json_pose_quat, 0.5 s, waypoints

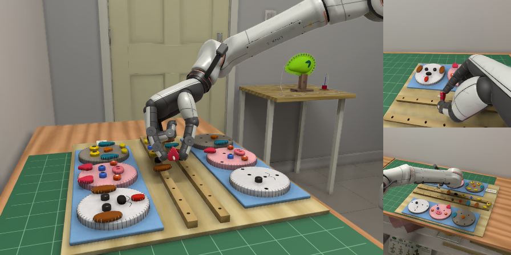R 742 -152 83, 9 62 -78, 99 -15 0, 10, tips 21 43 176, 22 87 178, 9 62 98, -14 58 87, -31 57 78. Base. Camera 909 497 321, -30 -92 -26, -95 31 1
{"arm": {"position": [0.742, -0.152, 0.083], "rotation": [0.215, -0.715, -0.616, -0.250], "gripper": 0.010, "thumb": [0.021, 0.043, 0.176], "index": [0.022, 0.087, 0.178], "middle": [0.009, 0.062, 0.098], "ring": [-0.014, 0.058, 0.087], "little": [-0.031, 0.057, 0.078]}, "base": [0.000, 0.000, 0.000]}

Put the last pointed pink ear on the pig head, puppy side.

{"arm": {"position": [0.703, -0.160, 0.086], "rotation": [0.056, -0.872, -0.475, -0.105], "gripper": 0.000, "thumb": [0.022, 0.046, 0.175], "index": [0.022, 0.085, 0.177], "ring": [-0.014, 0.058, 0.086], "little": [-0.030, 0.057, 0.078]}}
